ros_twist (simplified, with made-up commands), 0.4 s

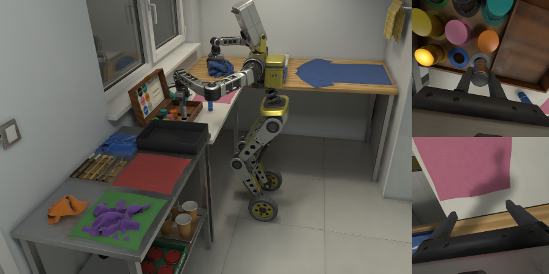R 386 -320 142, 0 0 -100, 100 0 0, 110. L 445 303 103, 0 0 -100, 0 -100 0, 35. Base. Camera -242 2148 959, 25 -84 -48, -96 -26 -5

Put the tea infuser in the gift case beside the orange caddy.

right_twist: {linear: {x: 0.000, y: 0.000, z: 0.000}, angular: {x: 0.00, y: 0.00, z: 0.00}}
right_gripper: {position: 0.110}
left_twist: {linear: {x: 0.000, y: 0.000, z: -0.014}, angular: {x: 0.00, y: 0.00, z: 0.00}}
left_gripper: {position: 0.026}
cmd_vel: {linear: {x: 0.000, y: 0.000}, angular: {z: 0.000}}
